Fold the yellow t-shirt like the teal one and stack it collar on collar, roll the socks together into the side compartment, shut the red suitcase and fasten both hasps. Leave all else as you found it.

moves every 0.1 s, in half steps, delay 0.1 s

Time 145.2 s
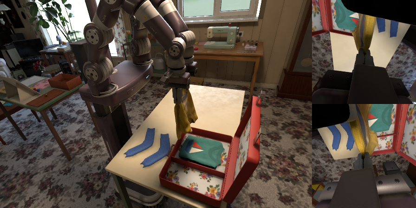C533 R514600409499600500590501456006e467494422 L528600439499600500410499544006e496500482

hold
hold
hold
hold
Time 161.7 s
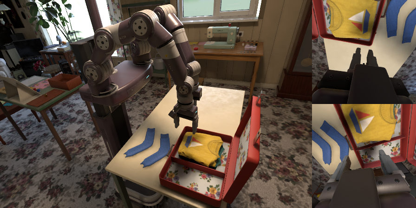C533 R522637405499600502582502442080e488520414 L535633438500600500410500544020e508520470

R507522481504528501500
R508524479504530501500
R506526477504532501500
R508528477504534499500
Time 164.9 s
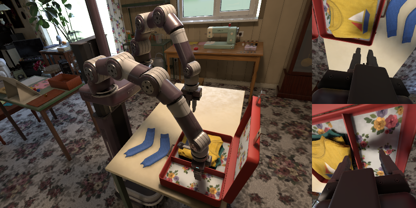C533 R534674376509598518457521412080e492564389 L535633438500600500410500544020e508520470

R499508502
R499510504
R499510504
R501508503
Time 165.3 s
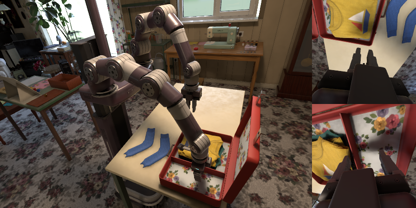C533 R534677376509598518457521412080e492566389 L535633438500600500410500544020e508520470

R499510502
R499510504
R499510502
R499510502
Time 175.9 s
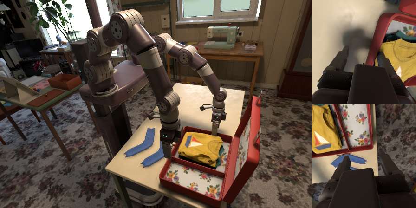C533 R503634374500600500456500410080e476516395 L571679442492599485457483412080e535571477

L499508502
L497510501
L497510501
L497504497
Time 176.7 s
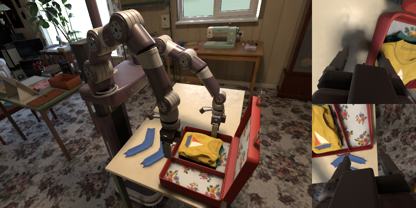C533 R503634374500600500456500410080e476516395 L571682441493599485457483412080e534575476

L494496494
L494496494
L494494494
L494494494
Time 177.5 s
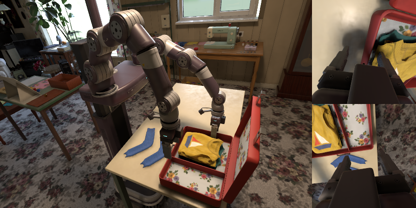C533 R503634374500600500456500410080e476516395 L569680437493599485457483412080e533574474

L493498491
L493496491
L495496492
L495498492
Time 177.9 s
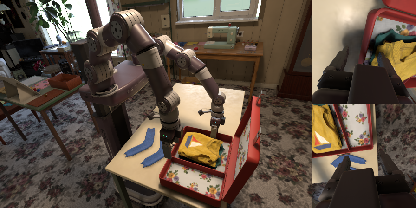C533 R503634374500600500456500410080e476516395 L568680435493599485457483412080e532574472

L493498491
L493498491
L493496491
L494498494
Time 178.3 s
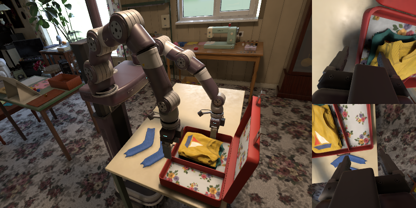C533 R503634374500600500456500410080e476516395 L566680433493599485457483411080e531575471

L495496496
L498498499
hold
hold
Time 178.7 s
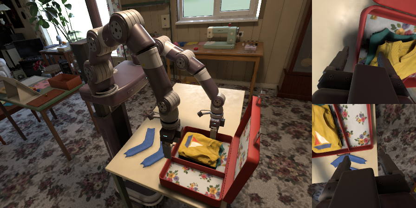C533 R503634374500600500456500410080e476516395 L566680432493599485457483412080e531575471

hold
L499490504
L499484504
L501480504497502501500
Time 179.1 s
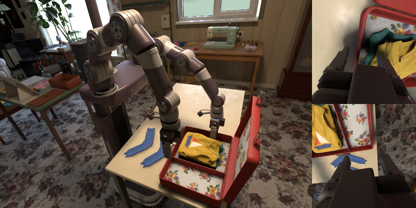C533 R503634374500600500456500410080e476516395 L566679432493599485457483412080e531573471

L500478506
L502472507500500500500
L501466509
L504460508
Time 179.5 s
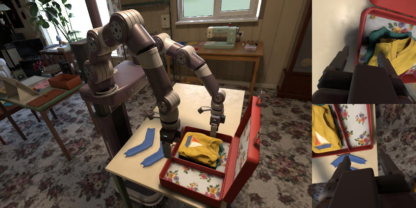C533 R503634374500600500456500410080e476516395 L567673433493598484456482412080e532567471

L499458508
L479452505504498499500
L460446500507494498500
L450444497507494498500
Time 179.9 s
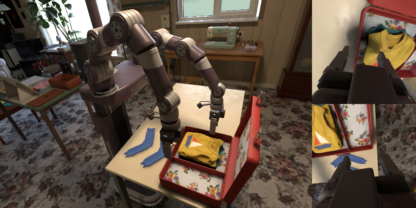C533 R504634374500600500456500410080e476516395 L563664433494599486458485411080e530556470

L446444497507494498500
L448444498507494498500
L448444498508494496500
L448444498510494497500
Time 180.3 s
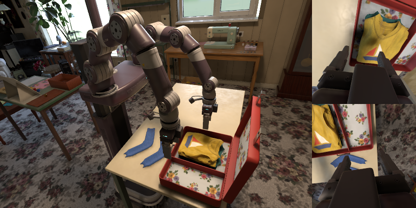C533 R503634374500600500456500410080e476516395 L554654433496599490461489409080e525545468

L448444496509494499500
L448444496509494499500
L448444498507494498500
L448444498507494498500
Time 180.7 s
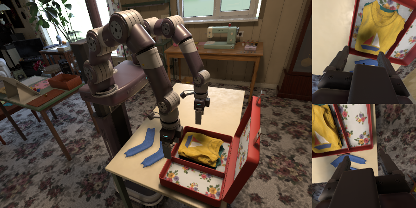C533 R503634374500600500456500410080e476516395 L543643431499600495465495406080e516532466

L450448497507494498500
L468466499
L487486502502498501500
hold
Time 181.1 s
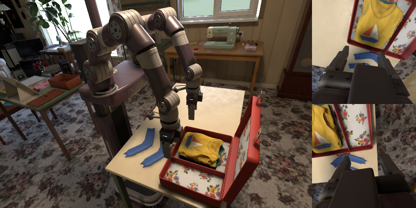C533 R503634374500600500456500410080e476516395 L535634431500600499468499405080e509523466

hold
hold
hold
B497500500
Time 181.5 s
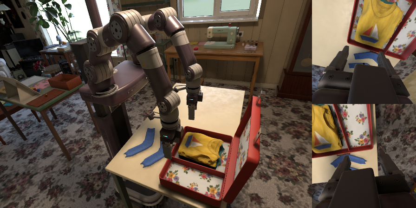C533 R503634374500600500456500410080e476516395 L535634431500600499469499405080e509523466

B487500500
B472500500
L492494505501500498500 B458500500
R488492509498500499500 B447500500
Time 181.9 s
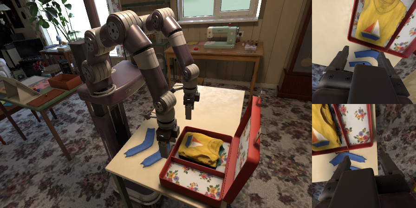C533 R495635378499600501456500410080e466516400 L527635435499600500469500405080e499522471

B440500500
L499500502 B437500500
B438500500
B444500499
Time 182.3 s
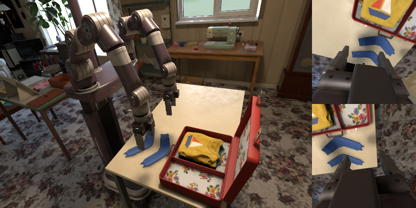C533 R474634388500600500456500410080e449516408 L506634445500600500468500405080e482523479

B452500499
B465500500
B479500500
hold
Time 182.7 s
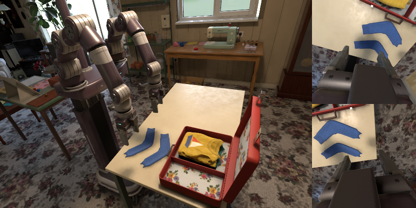C533 R456634397500600500456500410080e430516418 L488634454501600499468500405080e463523488

hold
hold
hold
hold
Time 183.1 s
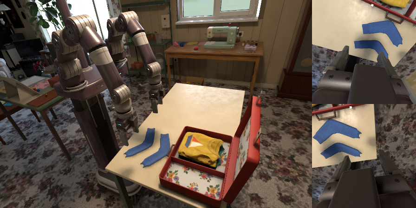C533 R458635396499600500456500410080e430516418 L490635453500600500468500405080e463523488

hold
hold
hold
hold
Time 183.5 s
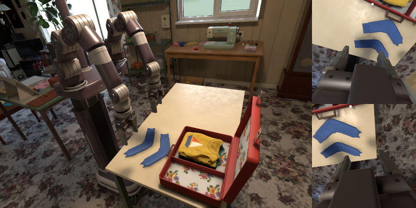C533 R457634396500600500456500410080e430516418 L489634453500600500468500405080e463523488

hold
R502514505500504500460 L499514502500498500460
R505532508500510500460 L500532500500496500460
R511548510500514500467 L503548499500492500464
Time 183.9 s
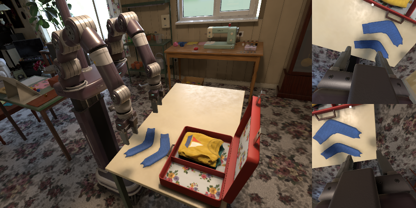C533 R458636397499600500454500411050e430517418 L489636453500600500469500405053e463524488

R515554512498514499500 L506554496498492499500
R516560514498516499500 L508562496498492499500
R516566514501518498500 L508566496500490500500
R518572515501520498500 L506572496500488500500
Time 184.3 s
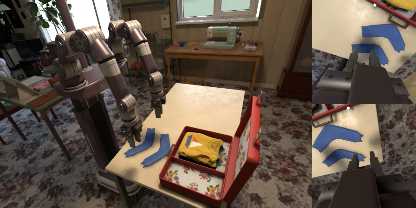C533 R461651399499600500443500418032e437530416 L491651452500600500476500403033e467537484

R518576515499522497500 L506574496498488499500
R517578517498522499500 L506578496499488497500
R520574516498520499500 L506576496499490497500
R518572515501520498500 L506574496500490500500
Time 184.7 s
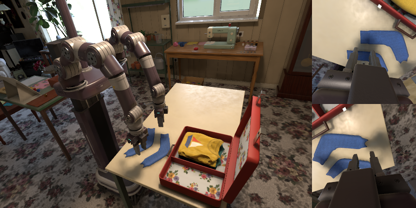C533 R465665402499600500432499426032e442541416 L492665450500600500483500401033e468548481

R518570515501520498500 L506570496498490499500
R516564514499518497500 L506564496498490499500
R515558512499516497500 L503558497498490499500
R511548510499514497500 L503550497498492499500
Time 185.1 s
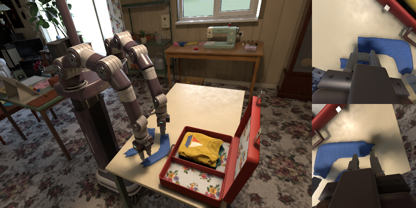C533 R469681404500600500422500437032e447559417 L494681449500600500491500400033e470566480

R509538510500512500500 L503540499498494499500
R506522506 L502522501
hold
hold
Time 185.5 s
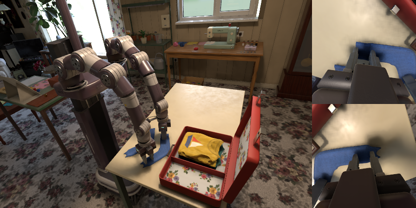C533 R470687406499600500419500442032e448565418 L495687448500600500494500400033e470573480

hold
hold
hold
R499500502 L499500502
R499502502 L499502502
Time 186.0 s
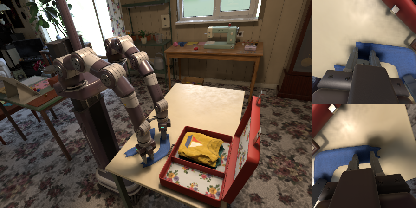C533 R470687406500600500419500441032e448565418 L495687448500600500494500400033e470573480

R497504501 L499504502
L499504502
R499502502 L499504502
R499504502 L499504502
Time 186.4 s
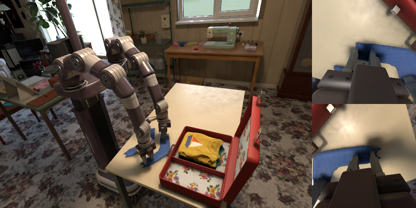C533 R470688405500600500419500441032e448566418 L495688448500600500494500400033e470574480

R499504502
R499504502
R499506502
R499504502
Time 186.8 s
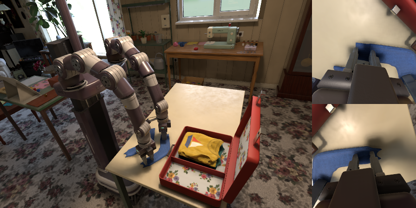C533 R470689405500600500419500441032e448566418 L495688448500600500494500400033e470574480

L499506502
hold
L497504503
R499502502
L499504502
hold
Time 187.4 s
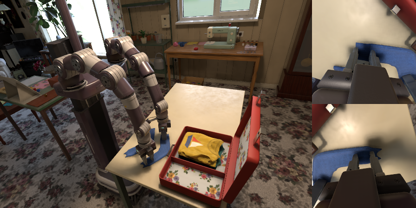C533 R470689405500600500419500441032e448566418 L495688448500600500494500400033e470574480

L497504503500500500500
hold
hold
R499504502500500500492 L499504502500500500492
